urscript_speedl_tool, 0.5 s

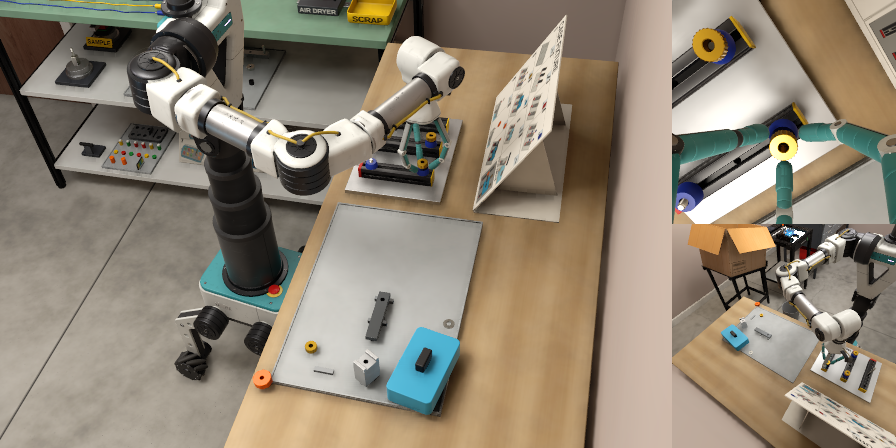R 78 1300 1413, 0 100 0, 16 0 -99, 31, tips 0 -22 200, 19 11 200, -19 11 200. Base. Camera 1375, -7 72 69, 100 9 0

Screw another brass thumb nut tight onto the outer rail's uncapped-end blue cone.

speedl(in_tool([0.000, 0.000, 0.001, 0.00, 0.00, -2.15]), a=5)
rq_move(211)
set_thumb([0.000, 0.000, 0.000])
set_index([0.000, 0.000, 0.000])
set_middle([0.000, 0.000, 0.000])
set_base([0.000, 0.000, 0.000])
